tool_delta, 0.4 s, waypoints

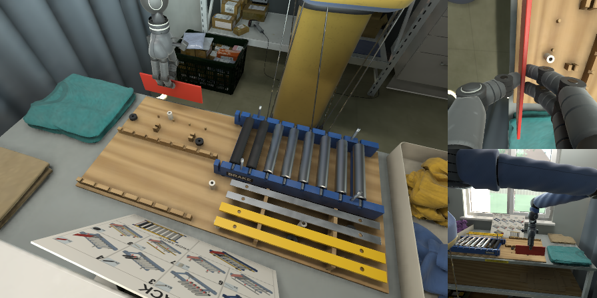R -196 523 686, -2 100 -5, -31 -6 -95, 0, tips 0 -12 176, 15 10 178, -15 10 178. Base. Camera 653, 0 81 59, 100 0 0

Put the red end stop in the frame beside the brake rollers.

R551527467501501474500t500520489i500483493m500484492 B500500500
